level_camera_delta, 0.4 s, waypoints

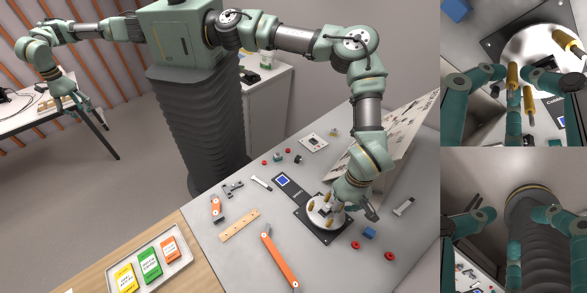R -643 410 673, 0 100 0, 45 0 89, 44, tips 0 -30 146, 26 15 146, -26 15 146. L 298 641 297, 1 100 -1, -83 0 -56, 18, tips 0 17 146, 15 -9 147, -15 -8 146. Base. Camera 725, -10 72 69, 99 14 0

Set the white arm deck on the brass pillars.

R500500500500500500501t500499500i500500500m500500500 L491465525500505500524t500514501i512494500m488492500 B500500500
